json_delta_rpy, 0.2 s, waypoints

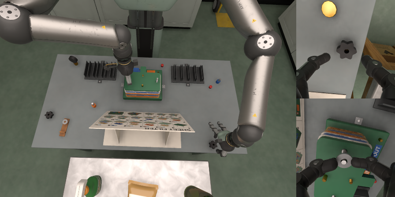R 333 -79 163, 0 0 -100, -96 -28 0, 19, tips 0 -21 129, 23 91 139, 0 16 131, -23 87 142. L 643 391 61, 0 0 -100, 100 5 0, 52, tips 0 36 145, 23 -102 129, 0 -34 147, -23 -101 131. Base. Camera 742 18 906, -37 1 -93, -2 100 3

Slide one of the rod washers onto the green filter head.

{"right": {"position": {"x": -0.9, "y": -0.2, "z": -7.6}, "grip": 0.04, "thumb": {"thumb_x": 0.0, "thumb_y": 4.3, "thumb_z": -2.2}, "index": {"index_x": 0.0, "index_y": 0.2, "index_z": 0.1}, "middle": {"middle_x": 0.0, "middle_y": -6.4, "middle_z": -2.9}, "ring": {"ring_x": 0.0, "ring_y": 5.4, "ring_z": -4.1}}, "left": {"position": {"x": -0.1, "y": -0.1, "z": 0.1}, "grip": 0.42, "thumb": {"thumb_x": 0.0, "thumb_y": -0.4, "thumb_z": 0.0}, "index": {"index_x": 0.0, "index_y": 0.1, "index_z": 0.2}, "middle": {"middle_x": 0.0, "middle_y": 0.5, "middle_z": 0.2}, "ring": {"ring_x": 0.0, "ring_y": -2.1, "ring_z": -2.1}}}
